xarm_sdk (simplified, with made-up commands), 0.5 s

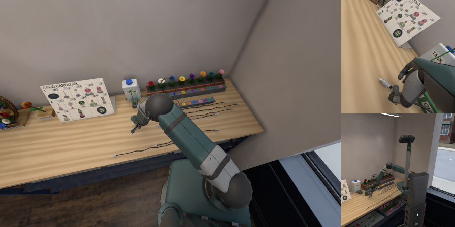R 402 517 37, -3 2 -100, 62 79 0, 11, tips 18 29 106, 17 65 108, 7 43 74. Base. Head 10 57. Camera 9 185 893, 53 9 -84, 17 -99 0
arm.set_servo_cartesian([401.8, 517.1, 36.7, -179.8, -2.3, 141.9])
arm.set_gripper_position(93)
arm.move_thumb(17.9, 28.7, 106.1)
arm.move_index(17.4, 65.2, 107.8)
arm.move_middle(6.6, 43.2, 73.8)
base.move(0.0, 0.0, 0.0)
head.move(9.8, 57.2)

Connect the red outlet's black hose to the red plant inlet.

arm.set_servo_cartesian([398.4, 520.6, 22.5, -180.3, -2.0, 142.5])
arm.set_gripper_position(92)
arm.move_index(17.3, 65.0, 107.8)
arm.move_middle(6.6, 43.2, 74.0)
base.move(-0.1, 0.0, 0.0)
